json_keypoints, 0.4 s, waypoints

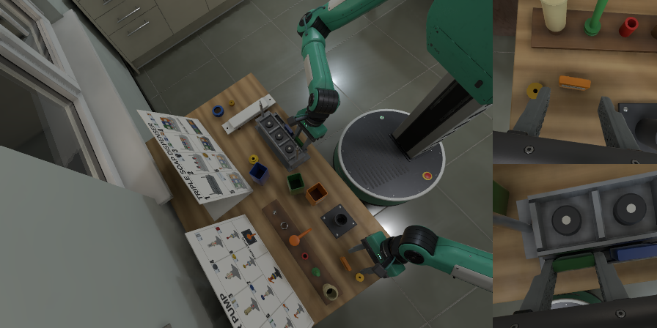R 553 -92 73, 37 5 -93, 14 -99 0, 43. L 594 349 86, 52 0 -85, 0 -100 0, 55. Camera 760 226 958, 2 -35 -94, -90 41 -17
{"right": {"points": [508.9, -98.3, 184.7, 548.4, -60.9, 73.3, 557.4, -122.9, 73.2]}, "left": {"points": [531.5, 349.0, 188.4, 593.8, 311.6, 85.9, 594.0, 386.3, 85.9]}}

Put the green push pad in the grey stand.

{"right": {"points": [509.3, -98.4, 183.8, 549.1, -65.6, 72.2, 556.7, -118.3, 72.2]}, "left": {"points": [555.1, 349.6, 141.9, 617.5, 312.3, 39.4, 617.7, 387.0, 39.5]}}
